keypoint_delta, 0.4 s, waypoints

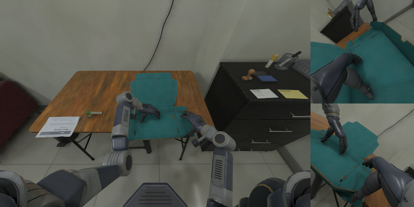R 184 584 356, -22 91 35, -30 -41 86, 96, tips 15 -13 123, 21 104 125, 4 106 125, -13 107 121, -28 105 102. L -34 625 423, 6 100 -2, -97 6 -23, 96, tips 15 14 121, 21 -105 124, 4 -106 126, -13 -107 121, -28 -105 102. Base. Head 0 48. Camera 639, 0 74 67, 100 0 0

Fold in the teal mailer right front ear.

R447484535498500503543501514t500501500i500502500m500500500r500500500l500499501 L500512501496498495496503495t497502499i500500500m498496500r500500500l500500500 B500500500 E499500
